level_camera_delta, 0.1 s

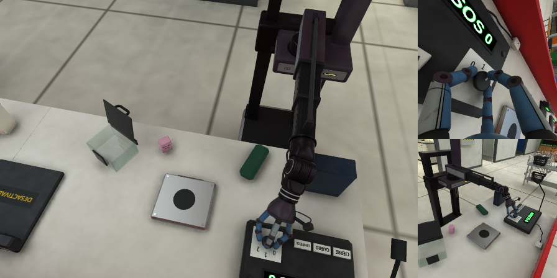R 184 871 215, -35 65 -67, -92 -38 11, 28, tips 0 -29 147, 7 4 147, -24 14 147. Camera 952, 0 82 57, 100 0 0

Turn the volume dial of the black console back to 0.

R500500500500495500484t500507498i492496495m508494497
